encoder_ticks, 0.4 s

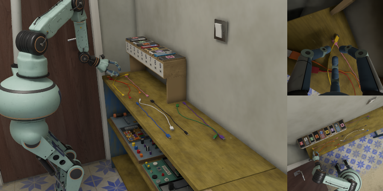R joints -37 53 116 46 -56 51, 503 243 804, 83 -6 -55, 21 -89 42, 25, tips 0 -20 146, 17 10 147, -18 10 147. Torso joints 277. Base. Camera -193 -1725 1460, 38 85 -37, 90 -43 -5
1626,2647,3363,2569,1416,2633,25,0,-20,146,17,10,147,-18,10,147,277,0,0,2048

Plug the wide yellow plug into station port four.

1691,2669,3331,2405,1443,2641,25,0,-21,147,18,10,147,-18,11,147,277,0,0,2048
